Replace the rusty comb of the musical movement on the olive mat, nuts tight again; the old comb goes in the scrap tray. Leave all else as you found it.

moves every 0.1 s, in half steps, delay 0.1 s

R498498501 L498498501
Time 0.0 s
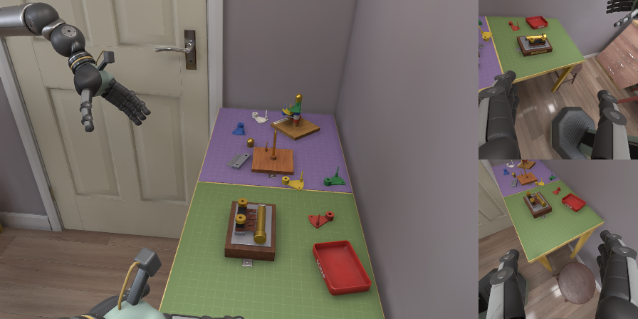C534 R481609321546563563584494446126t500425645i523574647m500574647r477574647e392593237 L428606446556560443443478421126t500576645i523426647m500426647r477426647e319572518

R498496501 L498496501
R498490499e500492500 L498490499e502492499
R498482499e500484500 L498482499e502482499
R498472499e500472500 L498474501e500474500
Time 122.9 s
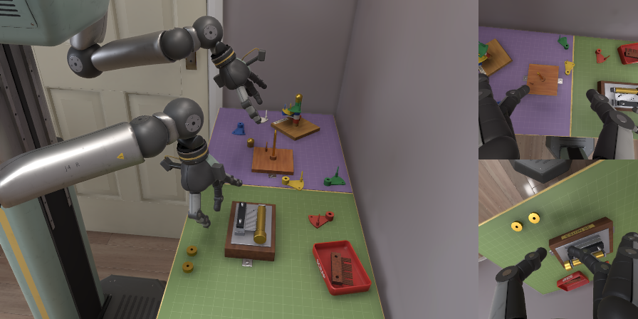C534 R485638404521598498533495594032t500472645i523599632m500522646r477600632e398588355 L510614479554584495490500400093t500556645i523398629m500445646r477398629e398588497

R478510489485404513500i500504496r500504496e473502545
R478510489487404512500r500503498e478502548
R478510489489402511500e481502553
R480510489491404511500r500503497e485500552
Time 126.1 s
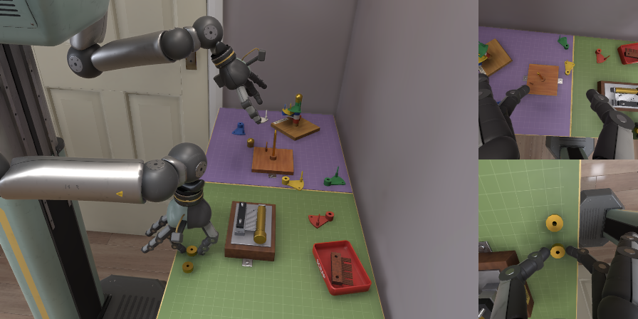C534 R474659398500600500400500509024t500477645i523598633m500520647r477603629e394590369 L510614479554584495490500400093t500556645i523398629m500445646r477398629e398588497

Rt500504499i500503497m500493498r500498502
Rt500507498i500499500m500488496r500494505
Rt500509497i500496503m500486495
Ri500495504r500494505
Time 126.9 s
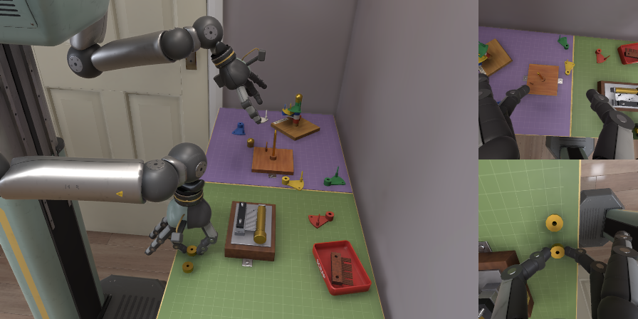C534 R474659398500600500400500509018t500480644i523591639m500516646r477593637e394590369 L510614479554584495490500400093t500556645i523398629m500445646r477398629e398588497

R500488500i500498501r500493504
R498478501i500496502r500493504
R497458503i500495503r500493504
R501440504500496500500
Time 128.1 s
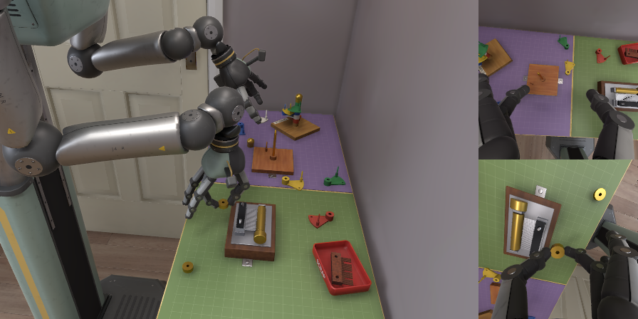C534 R493636414499600499405499467018t500480644i523581644m500516646r477579645e411590389 L510614479554584495490500400093t500556645i523398629m500445646r477398629e398588497

R536500532501476498500e543496497
R520500519501484498500e527498499
R506500507e511500501
R501498502e504500501
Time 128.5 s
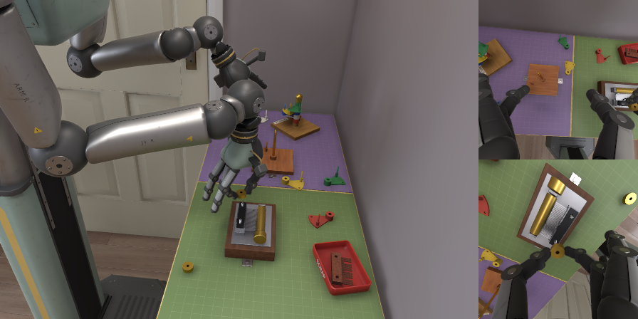C534 R502636421500600500414500449018t500480644i523580645m500516646r477577645e421589389 L510614479554584494490500400093t500556645i523398629m500445646r477398629e397587496

R498498499500500500500e502500499
Re502500499
hold
hold
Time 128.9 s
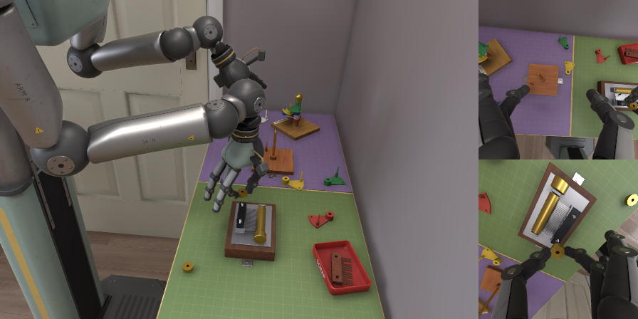C534 R502636422500600500414500449018t500480644i523580645m500516646r477577646e421589389 L510614479554584494490500400093t500556645i523398629m500445646r477398629e397587497

hold
R499506498t500510497i500499500m500486495
R501514498
R501522498i500499500
R499524498i500499500
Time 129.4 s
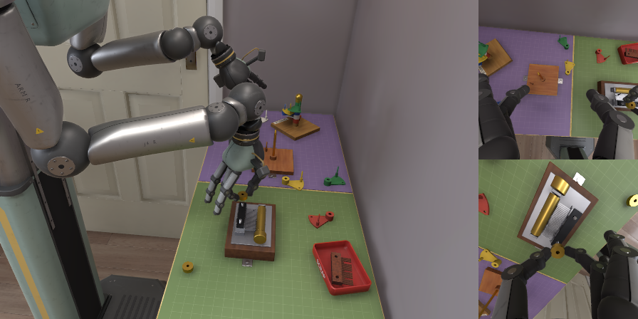C534 R503638421500600500414500449018t500481644i523578645m500516646r477577646e422589388 L510614479554584494490500400093t500556645i523398629m500445646r477398629e397587497

R498520499t500509497m500486495
R498512501500502500500t500508497m500487495e507498504
R498504501500512500500e507498509
R498500499500524500500m500488496
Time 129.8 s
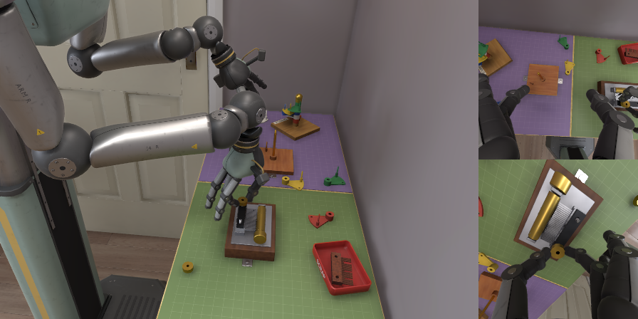C534 R503642422500600500413500450018t500481644i523577645m500516646r477577646e422589387 L510614479554584494490500400093t500556645i523398629m500445646r477398629e397587497

R499500498500542500500t500507497m500489496
R499500498500560500500
R498500499500582500500
R498500499500598500500t500509497m500486495
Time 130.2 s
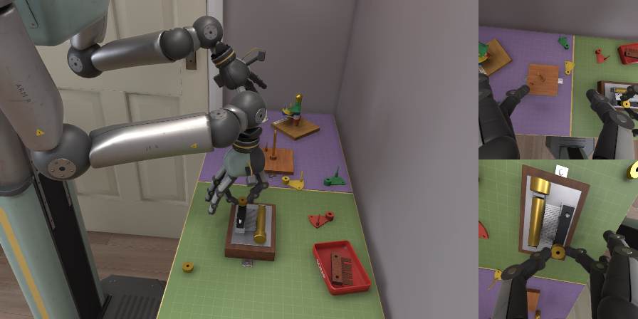C534 R503642422500600500401499485018t500481644i523577645m500516646r477577646e422589386 L510614479554584494490500400093t500556645i523398629m500445646r477398629e397588497

R499500498499604498500
R499500498499606498500t500510497m500485495
R499500498500606500500
R499500498500606500500
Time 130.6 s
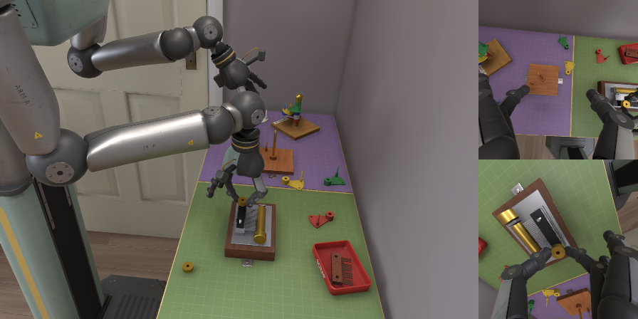C534 R503642422500600500420500560018t500481644i523577645m500517646r477577646e422590383 L510614479554584494490500400093t500556645i523398629m500445646r477398629e397588497

R498500499500604500500
R498500499500608500500t500508497m500486495
R499500498500608500500
R500500500498606501500t500507498m500487496
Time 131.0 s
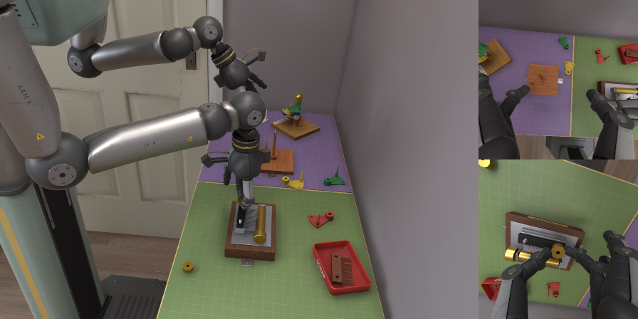C534 R503642422500600501486499599018t500481644i523577645m500517646r477577646e422590381 L510614479554584494490500400093t500556645i523398629m500445646r477398629e397588497

R500500500498606501500m500488496
R499500498499606498500
R499500498499608498500m500489496
R499500498500606500500e525494493
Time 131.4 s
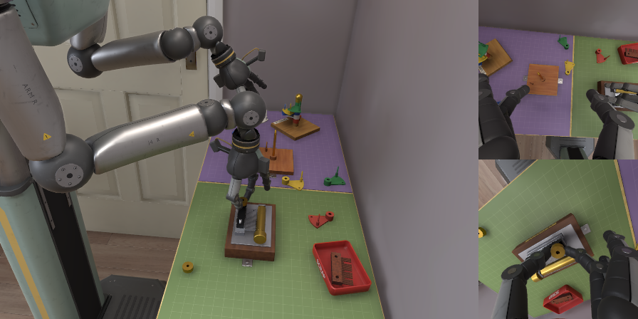C534 R503642422500600500562500579018t500480644i523577645m500516646r477577646e425590379 L510614479554584494490500400093t500556645i523398629m500445646r477398629e397588497

R499500498500604500500t500507498m500490497
R499500498500606500500t500506498
R499500498500608500500m500491497
R499500498500608500500
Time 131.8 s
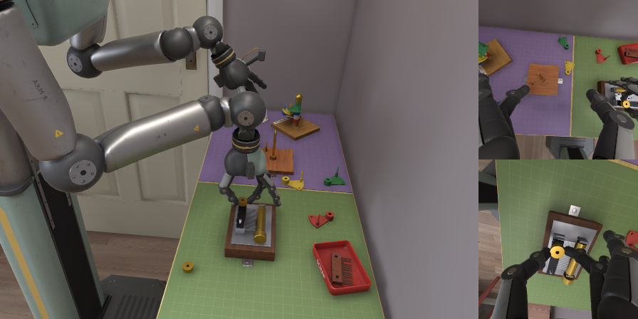C534 R503642422500600500599500512018t500480645i523577645m500516646r477577646e430589377 L510614479554584494490500400093t500556645i523398629m500445646r477398629e397587496

R498500499500606500500m500492497
R498500499500606500500
R498500499500604500500t500507497m500491497e520494499
R497500497500606500500t500508497e510496499
